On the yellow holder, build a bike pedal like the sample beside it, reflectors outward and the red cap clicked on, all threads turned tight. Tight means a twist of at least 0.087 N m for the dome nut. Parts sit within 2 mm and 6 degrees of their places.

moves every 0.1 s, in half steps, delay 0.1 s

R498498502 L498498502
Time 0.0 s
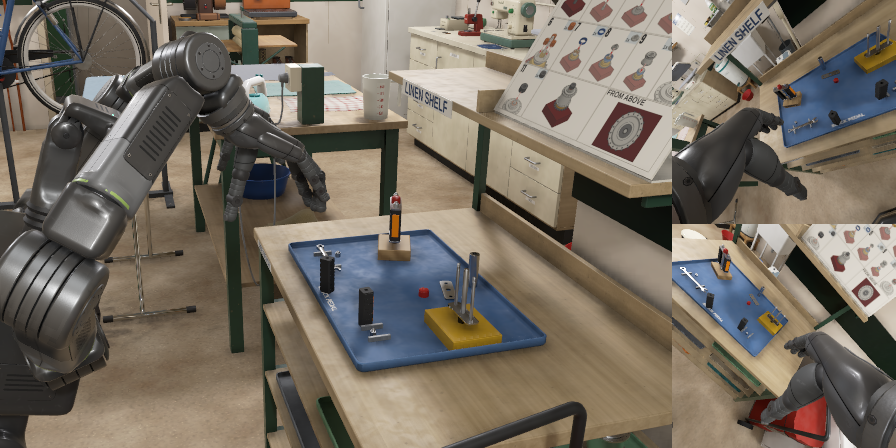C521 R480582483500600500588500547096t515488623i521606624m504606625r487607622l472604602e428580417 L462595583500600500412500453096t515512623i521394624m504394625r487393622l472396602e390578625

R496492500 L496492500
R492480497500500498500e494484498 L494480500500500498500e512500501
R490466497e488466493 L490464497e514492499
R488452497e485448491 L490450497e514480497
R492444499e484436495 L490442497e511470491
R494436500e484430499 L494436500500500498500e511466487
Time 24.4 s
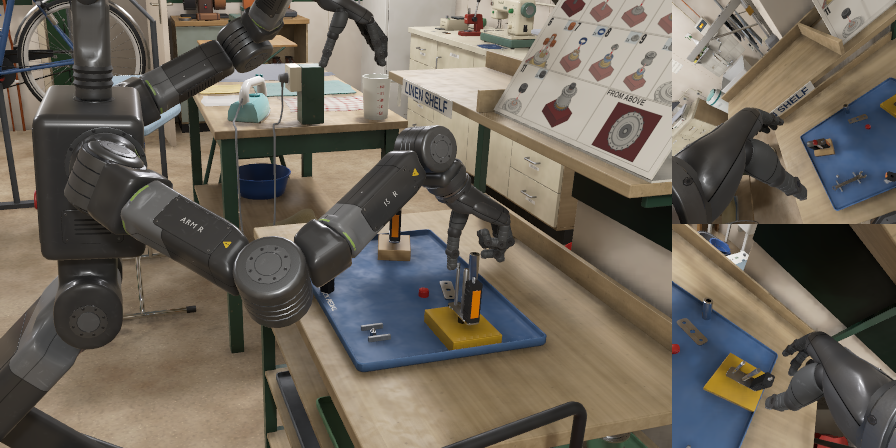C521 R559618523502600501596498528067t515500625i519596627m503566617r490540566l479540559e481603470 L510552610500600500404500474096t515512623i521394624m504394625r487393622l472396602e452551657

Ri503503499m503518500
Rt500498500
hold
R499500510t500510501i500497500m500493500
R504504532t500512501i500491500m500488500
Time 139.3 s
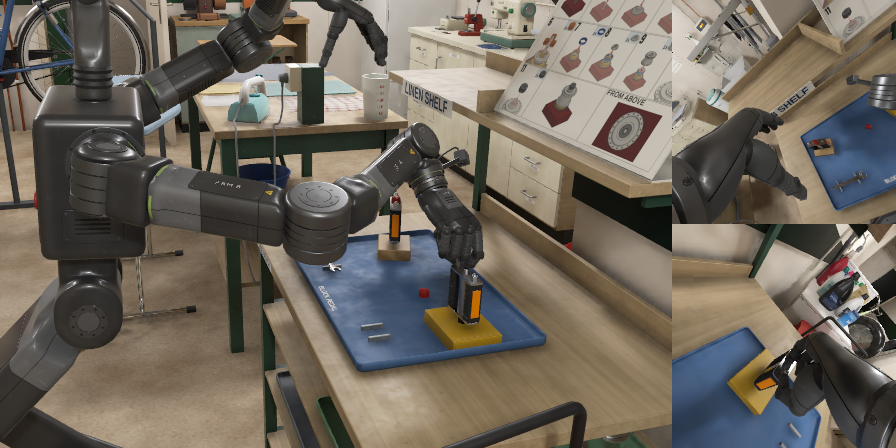C521 R554628537502600491557491419000t516536606i518556608m507545563r490543556l478542551e494593497 L510552610500600500404500474096t515512623i521394624m504394625r487393622l472396602e452551657

Rt502506497i501493496
Rt500502499i500498499e502490502
Rt500499500i500501500
Rt500498500i500502500
Rt500498500i500502500
Rt500497501i500503500
Rt500497500i499503500
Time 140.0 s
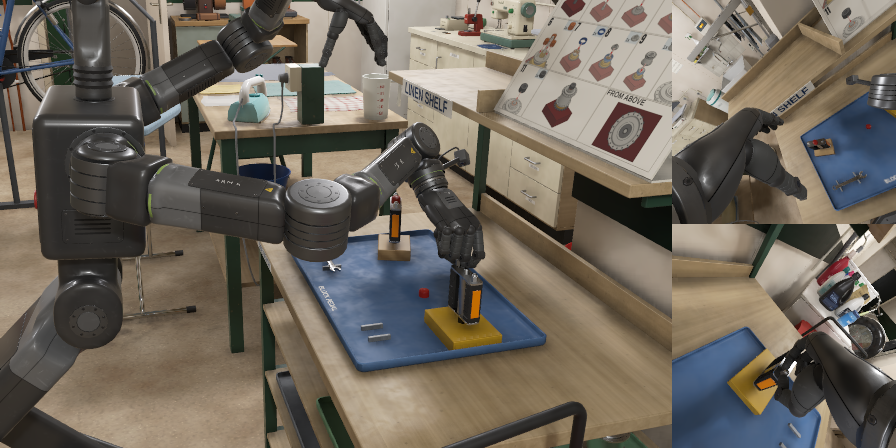C521 R555628537502600491557491419003t516534606i518558608m507545563r490543556l478542551e494592497 L510552610500600500404500474096t515512623i521394624m504394625r487393622l472396602e452551657

Ri499504500m500500502r500499501l500499501
Rt501500500m500499506r500499502
Ri500501499r500498506l500499504
Rm500500506r500499504l500499503
Rm500500506r500498507l501498506e502490500
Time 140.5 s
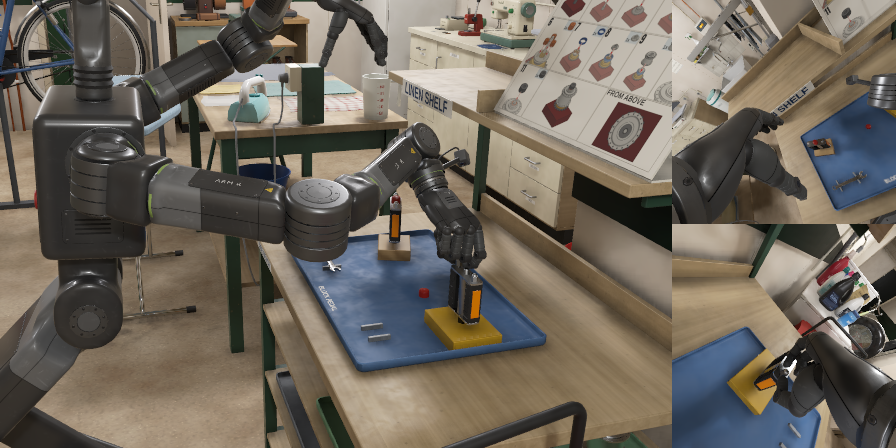C521 R555628537502600491557491419007t517532607i518563608m507544568r490542558l478541552e494592497 L510552610500600500404500474096t515512623i521394624m504394625r487393622l472396602e452551657

R498494500r500499505l501499504
R498482500m500500502l501499504e502478500
R496476502m500500501r500500502e504476504
R496478502l500500502
hold
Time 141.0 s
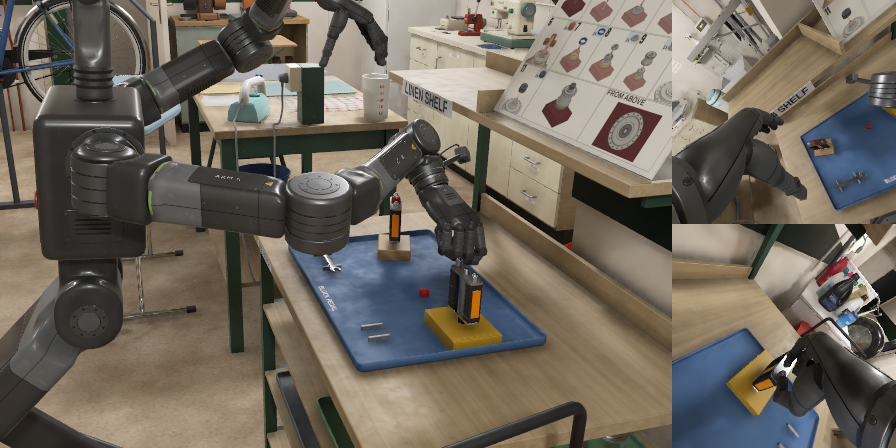C521 R555626537502600491557491419006t517532607i518562608m507544573r490540565l479539559e494588497 L510552610500600500404500474096t515512623i521394624m504394625r487393622l472396602e452551657

R498496500
hold
hold
R498498500504482504500t500505499i500495500e497484482
R500498500509452513500
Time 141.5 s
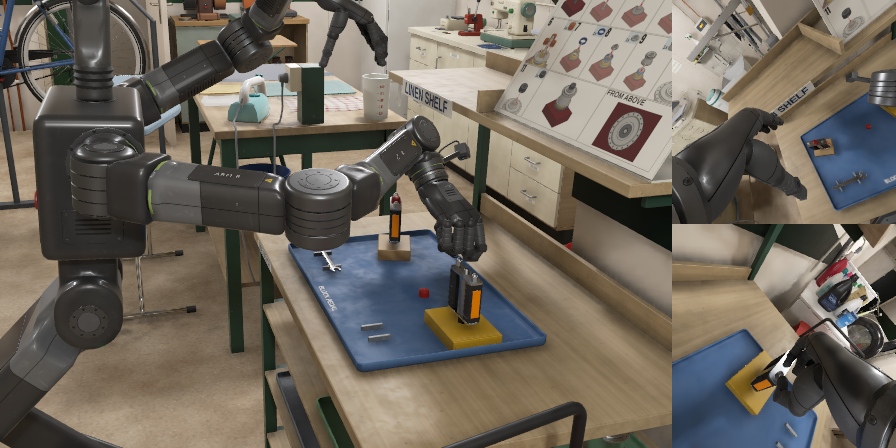C521 R554625537502600491558492419006t517532607i518562608m507544574r490540566l479539560e494587497 L510552610500600500404500474096t515512623i521394624m504394625r487393622l472396602e452551657

R500496498509422515500t500504500e479480426
R498496500503404510500i500497500
R498496500498398504500
R498498502494394502500t500498500i500499500
R500496502494394500500t501502498i501496498m499500499r500500499l500500499
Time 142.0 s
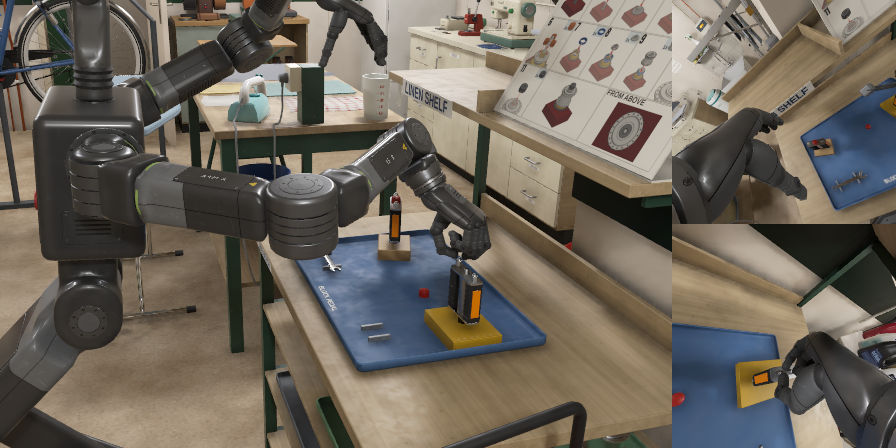C521 R555625536498600493596500473000t517537607i518557608m507543574r490540566l479539560e490584481 L510552610500600500404500474096t515512623i521394624m504394625r487393622l472396602e452551657

R500496504494394500500t500501500i500499500m499500501r499500500l501500500
R500496502494394498500t501503499i501497499m499500500l500500499
R500498502494396498500t501506497i501495497m500500498r500500498l500500498
R500498502496396496500t500500501i500502501m500500501r500500501l500500501
R500496504496398496500l500500501
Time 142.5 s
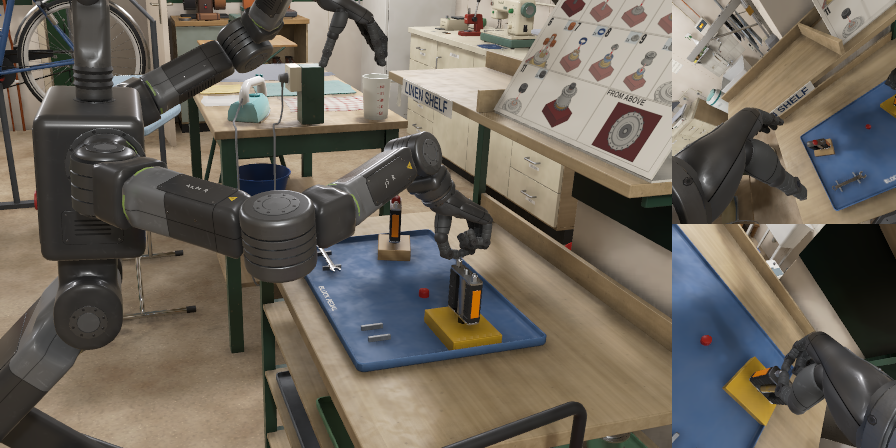C521 R555625537507599489583500556000t518540605i520553606m506543572r490540565l478539558e483586469 L510552610500600500404500474096t515512623i521394624m504394625r487393622l472396602e452551657

R498496502496398494500m500500502
R498498502496396494500
R498498504500414494500t500499500
R498498504500450496500e513502519
hold
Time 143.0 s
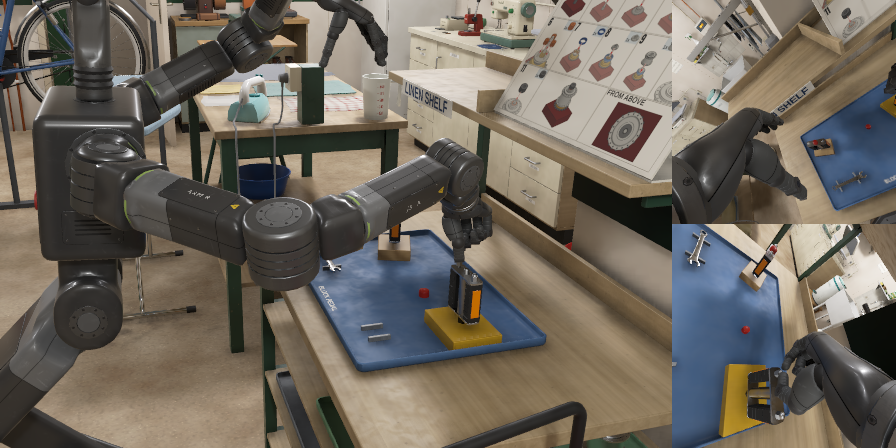C521 R556625537517598497521499598000t518538607i519557608m506543574r490540566l478539560e483590470 L510552610500600500404500474096t515512623i521394624m504394625r487393622l472396602e452551657

hold
R496496502500500500500
hold
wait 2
R498508502
R498516502498506502500
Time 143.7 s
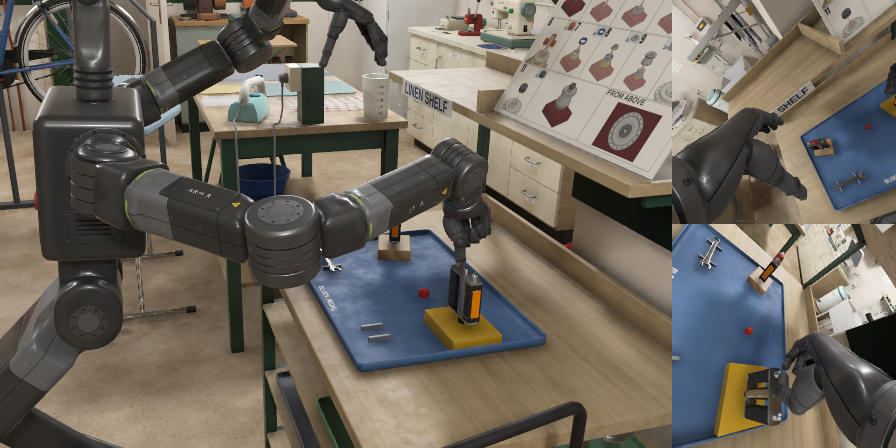C521 R556625537518598498517499599000t518537607i519557608m506543574r490540566l478539560e484589471 L510552610500600500404500474096t515512623i521394624m504394625r487393622l472396602e452551657

R498516500498536502500
R498512502498572502500
R496508502500594500500t500499501
R496506502500600500500t501502499i500496498m500500499r500500499l501500499
R496502502500600498500t501504498m500500497r500500497l501500497
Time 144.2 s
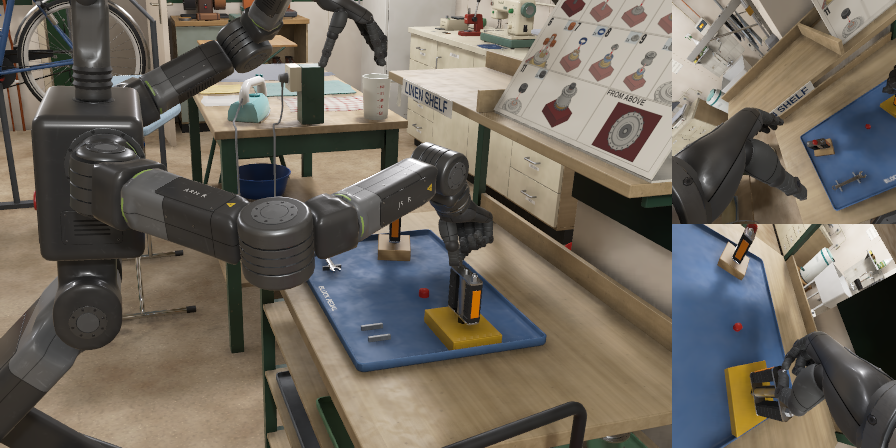C521 R556627537514599490552501585000t517536606i519557608m506543574r490540566l478539560e482588468 L510552610500600500404500474096t515512623i521394624m504394625r487393622l472396602e452551657

R498500502498608498500i500495498
R496498502498618498500t501505498i501495497m500500497r500500497
R496498502500628500500i501494497m500500497r500500497l500500498
R496498502500634498500t501506498m500500497l500500498
R496498502498638498500t502507497i502493496m500500497r500500497l500500498
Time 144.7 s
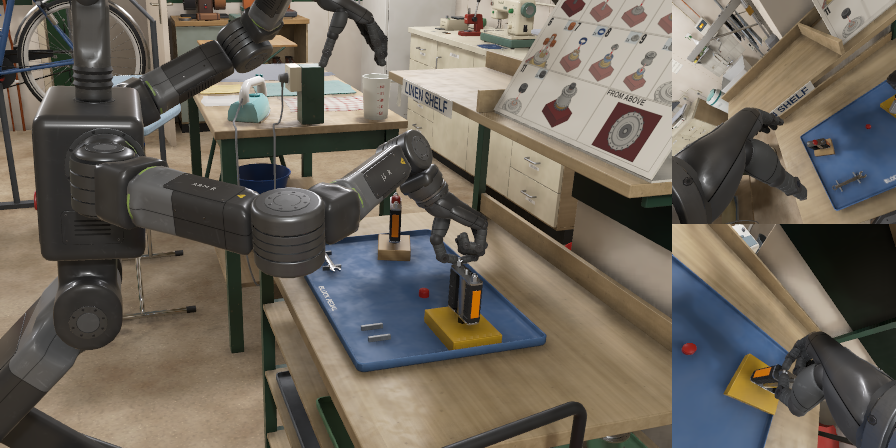C521 R555628536501599483599501513000t517536605i518557608m506543571r490540563l479539557e487587475 L510552610500600500404500474096t515512623i521394624m504394625r487393622l472396602e452551657

R496498502498638500500i502492496m500500497r500501498l501501498e543496623
R496492504498610500500e531482602
R496480504498562500500t502509496i501491495m500500497r500501498l501501498e516472561
R498476502498496500500e500466500
R498482502500430500500e483474437
